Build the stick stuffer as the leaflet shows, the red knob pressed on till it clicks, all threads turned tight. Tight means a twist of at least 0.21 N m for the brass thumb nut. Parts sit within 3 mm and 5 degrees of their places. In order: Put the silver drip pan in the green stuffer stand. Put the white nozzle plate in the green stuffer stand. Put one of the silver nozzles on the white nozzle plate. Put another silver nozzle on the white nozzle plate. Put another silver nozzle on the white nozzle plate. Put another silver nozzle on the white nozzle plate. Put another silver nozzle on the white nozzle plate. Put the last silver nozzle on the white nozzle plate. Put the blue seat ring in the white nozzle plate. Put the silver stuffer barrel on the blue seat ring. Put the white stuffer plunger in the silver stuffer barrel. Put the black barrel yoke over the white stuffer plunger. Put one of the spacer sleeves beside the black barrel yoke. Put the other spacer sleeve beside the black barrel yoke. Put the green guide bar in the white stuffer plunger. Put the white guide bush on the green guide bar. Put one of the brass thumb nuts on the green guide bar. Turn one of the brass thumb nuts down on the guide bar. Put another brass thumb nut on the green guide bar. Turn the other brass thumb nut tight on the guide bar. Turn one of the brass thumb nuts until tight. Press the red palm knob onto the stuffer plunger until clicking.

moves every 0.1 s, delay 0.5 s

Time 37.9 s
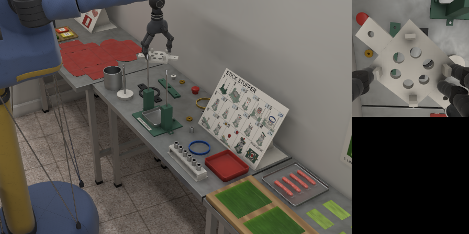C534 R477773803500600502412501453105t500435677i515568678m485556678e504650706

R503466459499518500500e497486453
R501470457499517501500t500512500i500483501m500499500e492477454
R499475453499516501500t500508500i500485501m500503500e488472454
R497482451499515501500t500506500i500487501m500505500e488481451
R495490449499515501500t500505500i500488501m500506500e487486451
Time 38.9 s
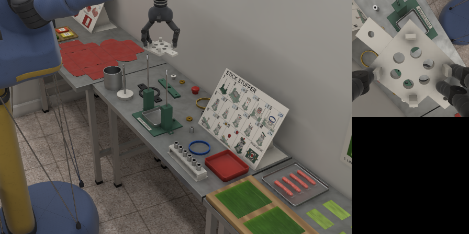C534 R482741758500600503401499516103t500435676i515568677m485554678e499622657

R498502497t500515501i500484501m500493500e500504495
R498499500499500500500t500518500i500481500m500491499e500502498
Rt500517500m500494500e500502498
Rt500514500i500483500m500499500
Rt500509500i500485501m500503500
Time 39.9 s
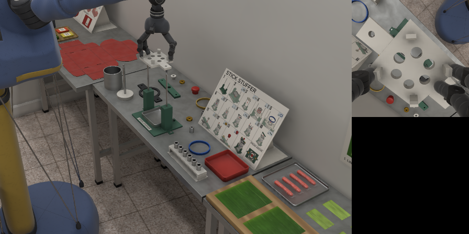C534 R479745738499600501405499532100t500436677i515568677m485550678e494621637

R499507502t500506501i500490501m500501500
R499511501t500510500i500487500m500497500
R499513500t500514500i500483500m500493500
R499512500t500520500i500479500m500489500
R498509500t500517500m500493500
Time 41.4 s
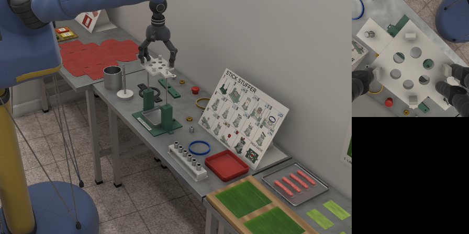C534 R480754739499600503405498532102t500435676i515568677m485552677e497628638

R499501500t500515500i500483501m500493500
R498503500t500520500i500479501m500489500
R498503501i500478500
Rt500518500i500480500m500492500
R498503500t500516500i500482500m500496500
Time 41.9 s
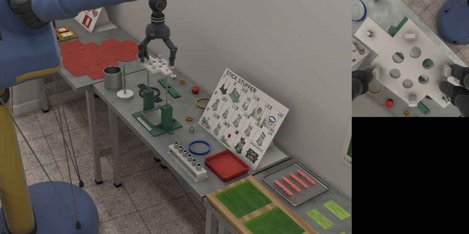C534 R480753739499600500405499532106t500434677i515567678m485558678e497625641

Rt500513501i500485501m500500501
Rt500510501i500487501m500502501
Rt500508501i500489501m500504501
Rt500506501m500505501
R498501500t500505500i500491501m500506500
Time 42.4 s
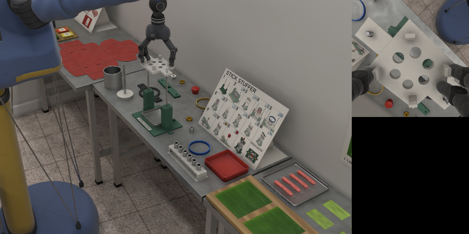C534 R480753739499600501405499532102t500435676i515567677m485553678e497626641

R498497501t500504500
R498496501
R498496501t500507500i500489500m500499500
R498497500t500511501i500486501m500495501
R498499500t500516500i500482500m500491500
R498501500t500517500i500481501m500492500
R498503501t500516500i500482501
R498503501t500512500i500484501m500501500
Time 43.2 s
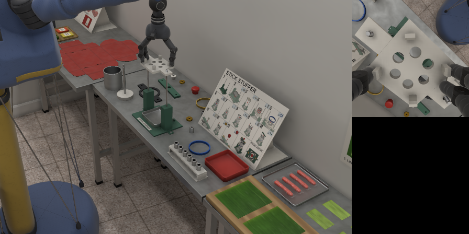C534 R480753739499600500405499532106t500434677i515567678m485559678e497626641

Rt500508500i500486501m500504500
R499500500t500506500i500488501m500506500
Rt500505501i500489501m500505500
Rt500504501i500490501m500504500
Rm500503500
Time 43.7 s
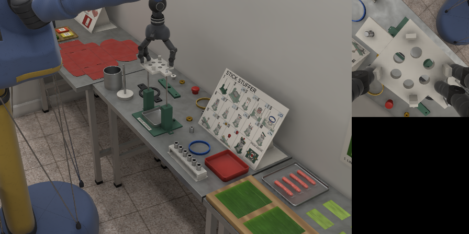C534 R479754739500600500405500532100t500436676i515568677m485550678e497626642

Rt500505500m500501500
R499497500501500500500t500509500i500486501m500498500
R498493500503500499500t500513500i500483501m500495500
R498492500504500499500t500516500i500480501m500492500
hold
Rt500513500i500483501m500498500
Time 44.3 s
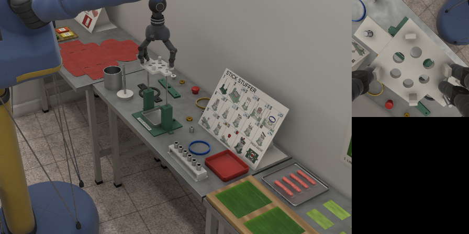C534 R480754739500600500405500532105t500435677i515568677m485557678e497626642

R499500502t500509500i500485501m500503500
R499502502t500507500i500487501m500505500
R498503501t500505500i500488500m500506500
R498502500t500505501i500489501m500505500
R498503500t500504501i500490501m500504500
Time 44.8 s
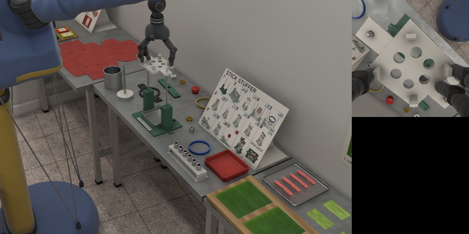C534 R479752739500600504405499532100t500436677i515568677m485550678e496627637

Ri500491501m500504500
Rt500504500
Rm500504500
Rt500505500i500490501m500503500
Rt500506500i500489501m500502500
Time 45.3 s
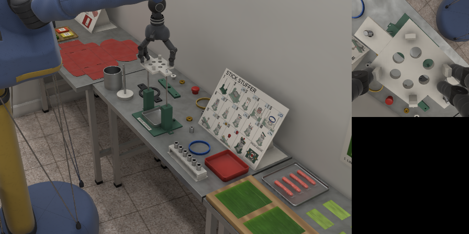C534 R479753739500600504405499532104t500434676i515568677m485555678e496627638

R499500500t500507501m500500501
R499497499
R498495499500500500500m500499500
R498495500t500509501i500486501
R498497501t500512500i500485501m500497500e499498499
R498500501
R498501501t500510500i500486501m500499500
R499503500t500508500i500487501m500501500
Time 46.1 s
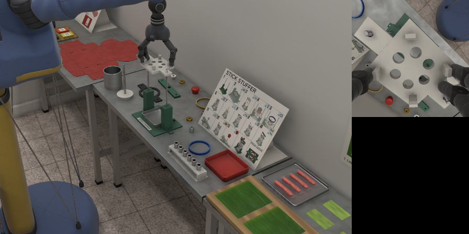C534 R480753739500600504405499532105t500434676i515568677m485556678e496628637

R499503500t500507500i500488501m500503500
Rt500505500i500489501m500504500
Rt500504501i500490501
Rm500504500
Rt500504501i500491501
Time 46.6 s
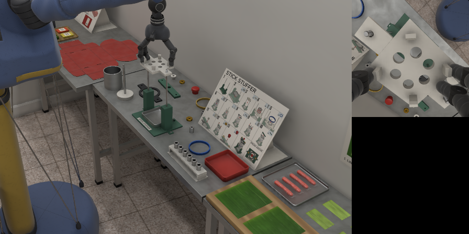C534 R479753739500600504405498532102t500435676i515568677m485553678e496627637

Rt500507500i500489501m500500501
R498498501t500511500i500486501m500497500
Rt500515500i500483501m500494500
Rt500517500i500481501m500492500
R498499501t500515500i500482501m500495500
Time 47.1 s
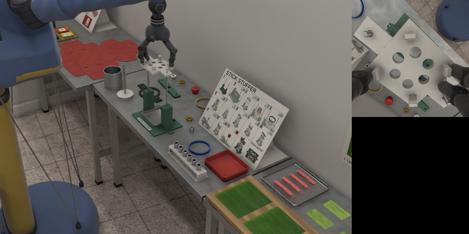C534 R480754739500600504405498532105t500434676i515567677m485557678e496628637

Rt500512501i500484501m500499500
Rt500509501i500486501m500503500
Rt500507501i500488501m500505500
Rt500506500i500489501m500506500
R498500500t500504500i500490501m500505500
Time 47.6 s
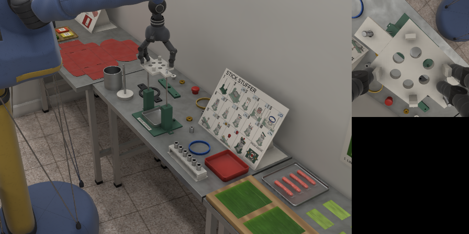C534 R479754739500600504405498532102t500435676i515568677m485552678e496628638

R498508500i500491501m500504500
R499518500t500505500i500490501m500502500
R500525501t500509501i500488501m500498500
R499528501t500513501i500485501m500495500e506518504
R498528501t500517501i500481501m500491500e506518503
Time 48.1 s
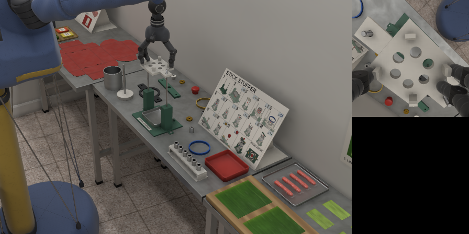C534 R479755739500600504405498532104t500435677i515568678m485555678e496628638

R498528501t500517500e506520502
R498528500t500515500i500482501m500497500e505520503
R498528500t500511500i500484501m500502500e505520502
R498528500t500508500i500486501m500505500e504521503
R498528501t500506500i500488501m500506500e504521504
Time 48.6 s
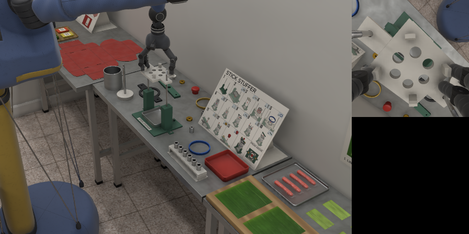C534 R480765739499600504405498532104t500435677i515567678m485556678e499634640

R498528501t500505500i500489500m500505500e504522502
R498525501t500504500i500490500m500504500e504520500
R499521500e502522499
R499514500t500506501e501519495
R498507500t500508501i500488501m500499500e500514494
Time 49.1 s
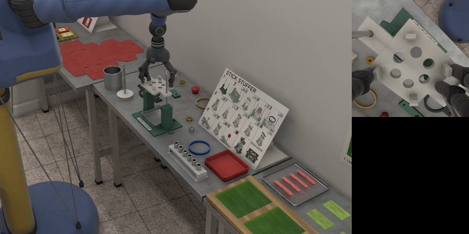C534 R479782739499600504405498533102t500435677i515568678m485552678e502644644

Rt500511501i500486501m500497500
Rt500514500i500484501m500494500
Rt500516500i500483501m500493500
R498500500500499500500t500512500i500487501m500497500
Rt500503500i500496500m500501500
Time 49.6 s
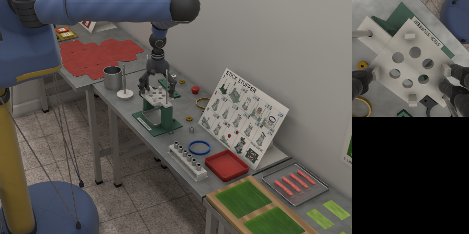C534 R479795740499600504406498533106t500434676i515567677m485557678e504655646

R498499501t500498500i500501500m500504500
Rt500497500i500502500m500506500
Rt500496500i500503500m500507500
Rt500496500i500504500m500506500
R499499500t500493500i500507500m500516500
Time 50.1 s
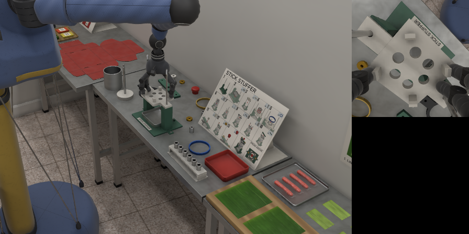C534 R479795740500600504405498532102t500435676i515567677m485553678e504656645

R499499500t500495500i500503501m500513500
Ri500500501
hold
hold
Rt500501500
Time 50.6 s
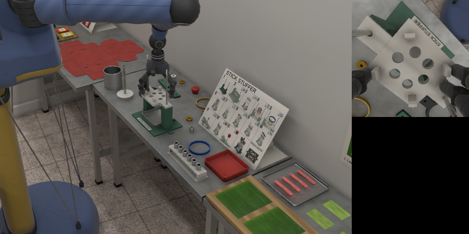C534 R479795740500600504405498532112t500430676i515571677m485559678e504656646

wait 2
R499497500
R499490500
R498483501
R498481501
R499484501
R499491500
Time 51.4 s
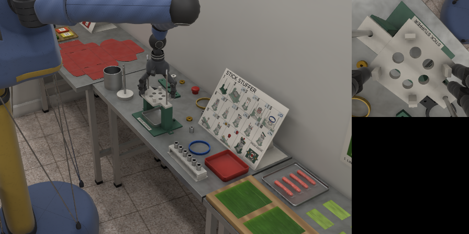C534 R479795740500600504405498532124t500426676i515573678m485572678e504656646

hold
hold
hold
hold
R502489497t500504500i500496500m500497500
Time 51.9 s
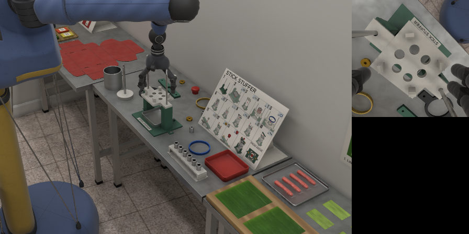C534 R479788740500600505405498532123t500426676i515573678m485572678e503652644

R506478492t500512500i500489500m500489500e494486482
R511472480500498500500i500489500m500489500e489482470
R514472468499497500500t500508500i500488500m500489500e484485458
R515480457499497500500t500504500i500488500m500489500e480493447
R513491452499497500500t500504500i500488500m500488500e479501446
R511502450499497500500t500506500i500488500m500488500e478507447
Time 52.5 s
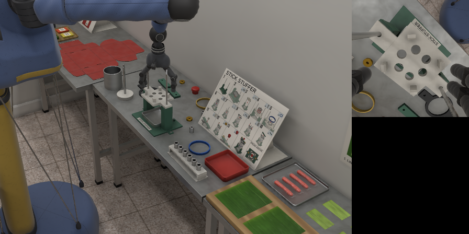C534 R481785738500600504405498532119t500429676i515571678m485570678e503651643

R508512450499496500500t500508500i500488500m500488500e477522449
R506518451499496500500t500509500i500488500m500488500e475532449
R506522452499496500500t500509500i500488500m500488500
R507525454498496499500t500512500i500488500m500488500
R509527456499496499500t500512500i500495500m500495500
